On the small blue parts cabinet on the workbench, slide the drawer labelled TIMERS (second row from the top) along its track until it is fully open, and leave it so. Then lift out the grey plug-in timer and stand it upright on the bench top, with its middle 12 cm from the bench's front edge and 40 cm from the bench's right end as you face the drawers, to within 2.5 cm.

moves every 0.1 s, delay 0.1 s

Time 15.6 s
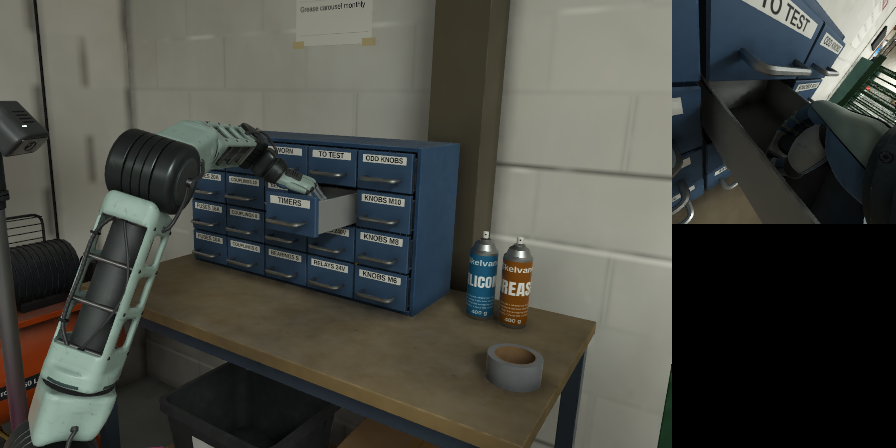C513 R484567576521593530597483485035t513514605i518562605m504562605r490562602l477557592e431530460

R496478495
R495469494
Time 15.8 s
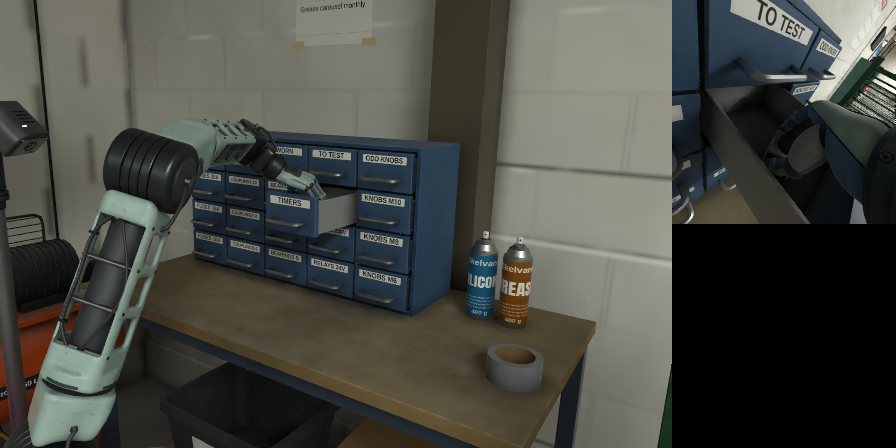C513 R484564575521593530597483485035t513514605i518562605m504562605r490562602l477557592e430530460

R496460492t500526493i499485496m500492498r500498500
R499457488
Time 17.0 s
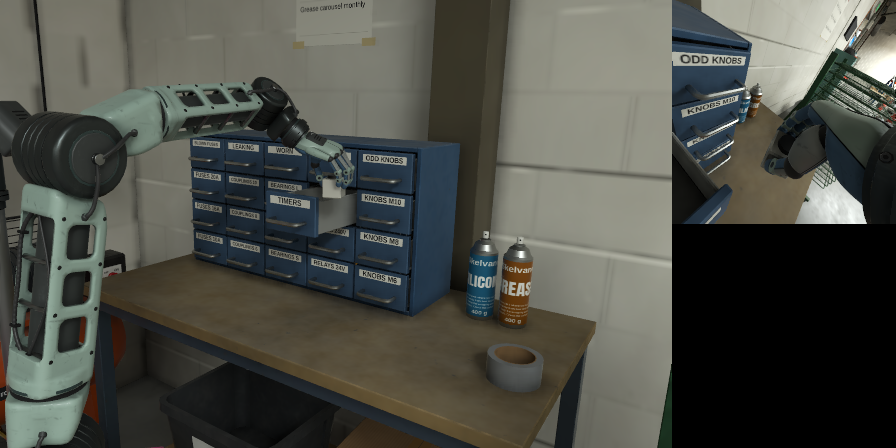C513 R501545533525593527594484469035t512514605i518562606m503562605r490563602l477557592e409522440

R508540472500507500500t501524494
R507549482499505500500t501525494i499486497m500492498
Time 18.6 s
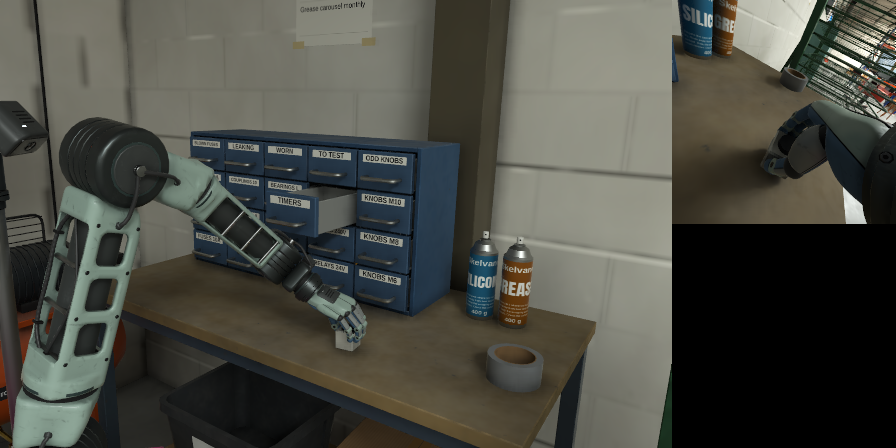C513 R509620516529593522587484453035t513514605i517561605m503562605r489562602l477557592e423525441

R499502500
Rt500526492r500498500
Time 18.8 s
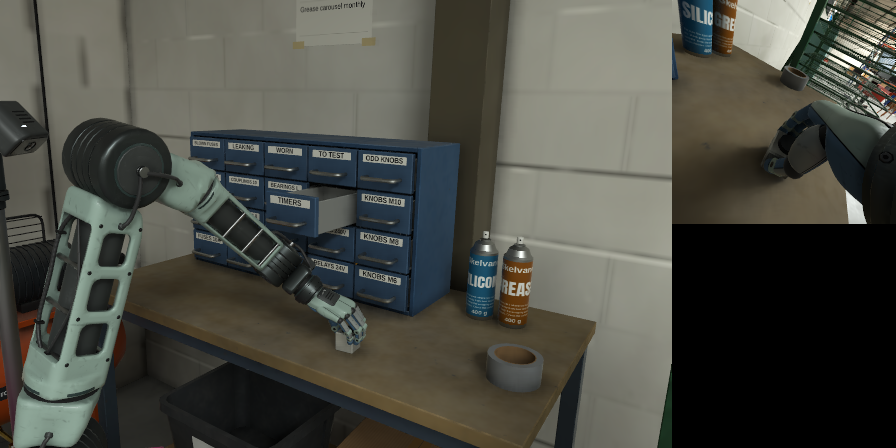C513 R509620516529593522587484453035t513514604i517562605m503562605r489562602l477557592e424525442

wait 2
R499499500t500514498i500492499m501495499r500499500
Rt500500501i500499500m500499500r500499500
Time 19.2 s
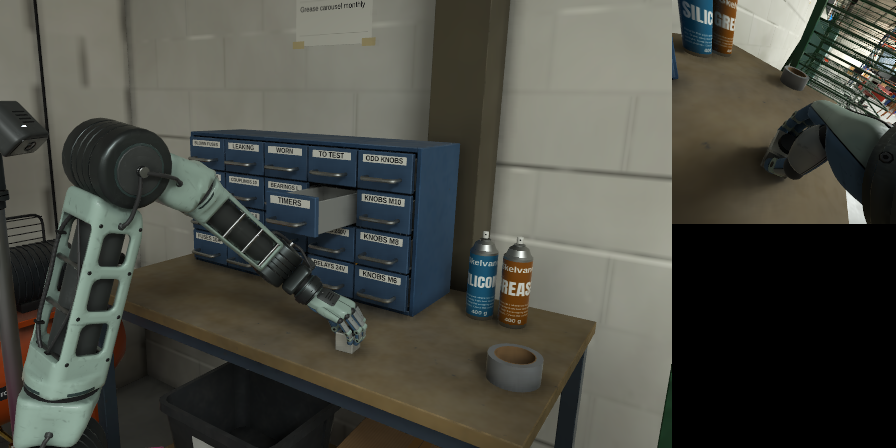C513 R509620516529593522587484453035t513515604i517562606m503562605r489563602l477557592e424525442

R499498500t500498500i500501500m500501500r500501500l500502500
Rt500498500i500503500m500503500r500503500l500503500
Rt500497500i500504500m500504500r500505500l500505500
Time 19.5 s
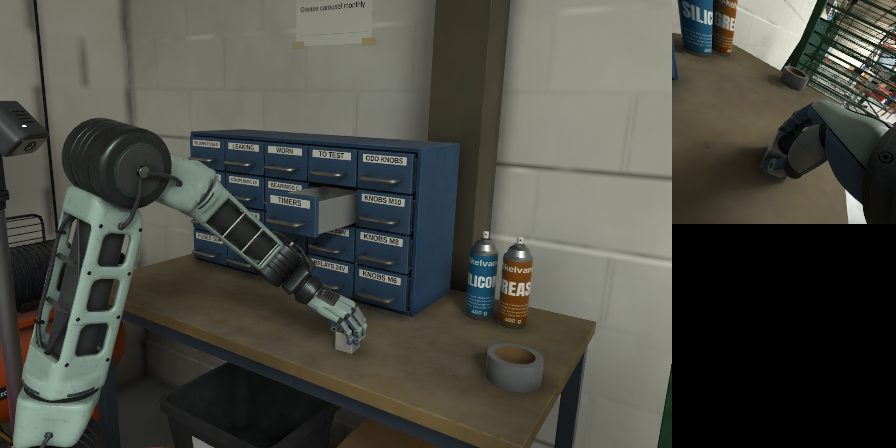C513 R509620516529593522587484453038t513512605i517563606m503562606r489563602l477557592e424525442

R499498500t500494500i500508500m500508500r500508500l500512500
R498494499t500487500i500514500m500515500r500515500l499520498
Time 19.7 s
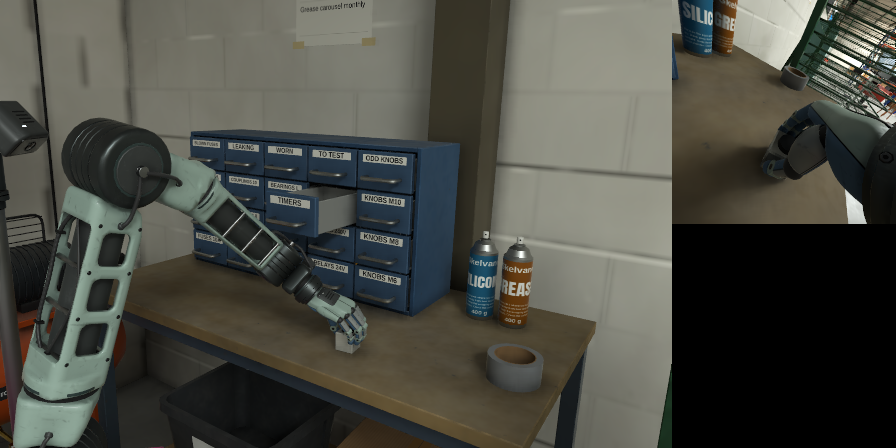C513 R509620516529593522587484453041t513511605i517565606m503565606r489565602l477560592e424525442

R497490498r500512500
R496484497t499493500
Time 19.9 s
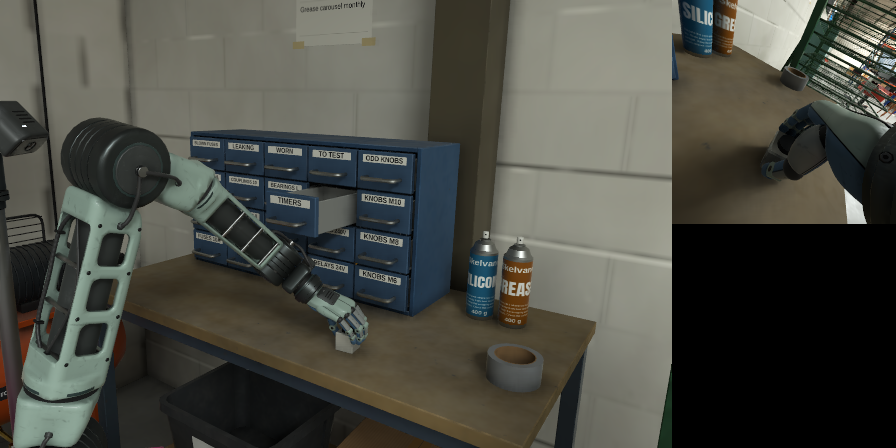C513 R509619516529593522587484453052t513506605i517571606m503571606r489571602l477570592e423525441

R494477495l500503499
R489468492
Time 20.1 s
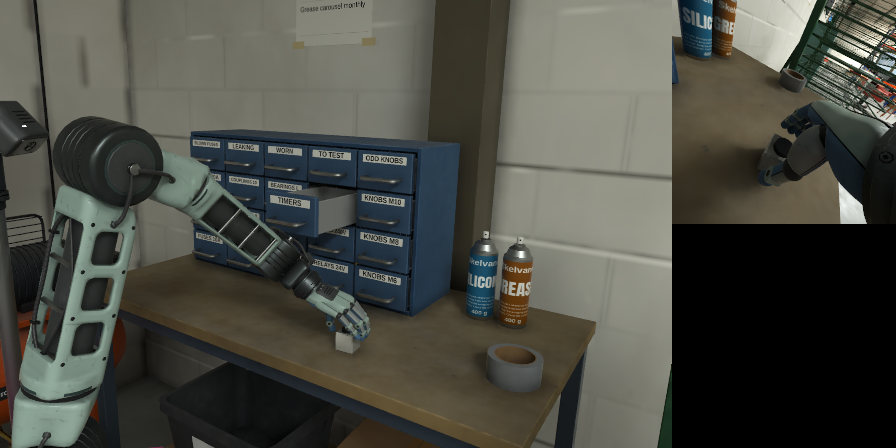C513 R508616515529593522587484453066t513500605i517578606m503579606r489579602l476579590e420524441

R486463490501500499500
R483461489502500498500
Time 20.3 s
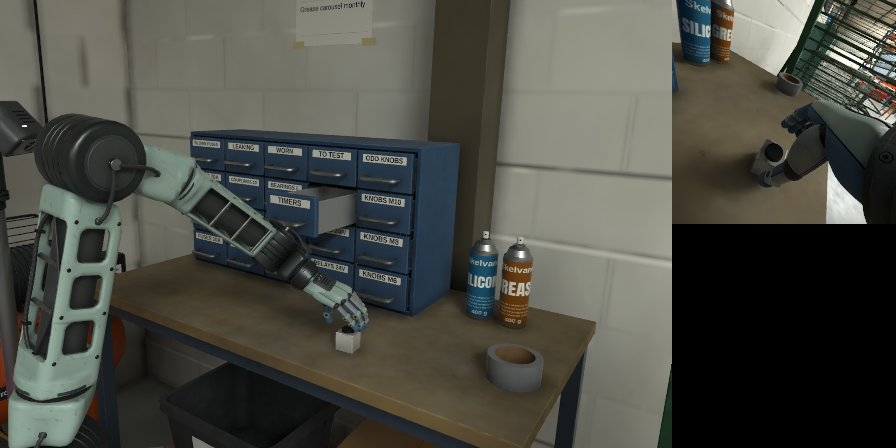C513 R507610513529593522587484453067t513499605i517579606m503579606r489579602l476580590e413523439

R483462488
R487471490501500499500
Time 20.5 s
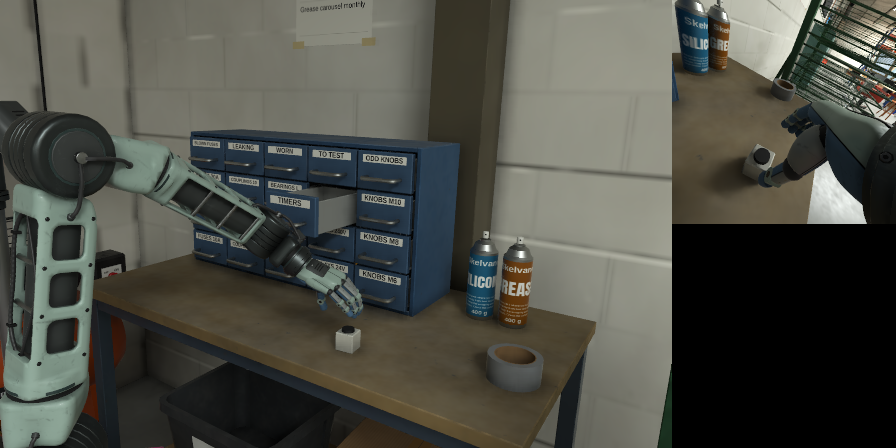C513 R503602511531592523587483453067t512499605i517579606m503579606r489579602l476580590e403522437

R491481493
R495492497
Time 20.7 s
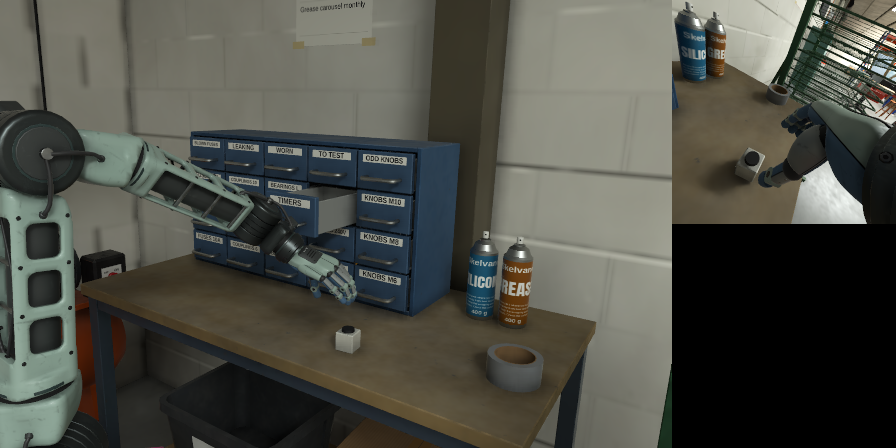C513 R500595509532592524587483453067t512499605i517579606m503579606r489579602l476580590e395521436

R498497499
hold
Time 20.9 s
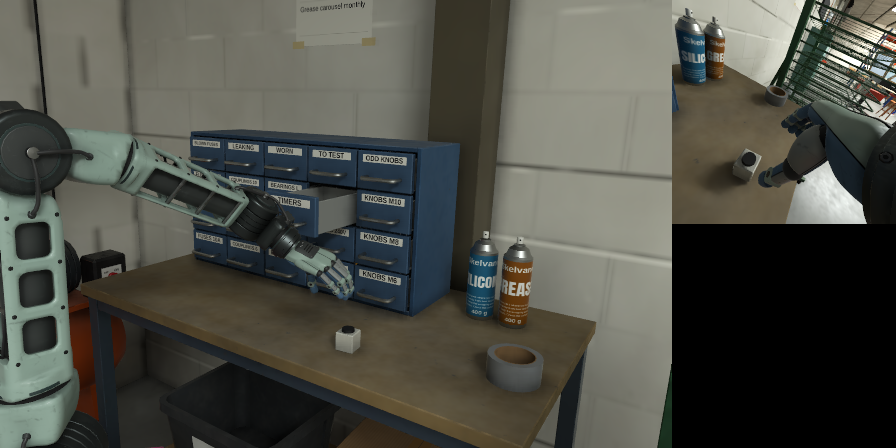C513 R499593508532592524587483453067t512499605i517579606m503579606r489579602l476580590e393521435

hold
hold
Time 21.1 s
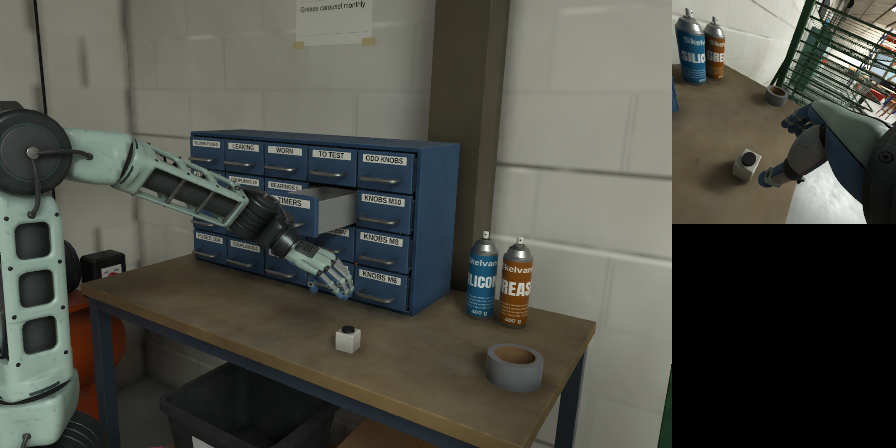C513 R499593508532592524587483453067t512499605i517579606m503579606r489579602l476580590e393521435

hold
hold
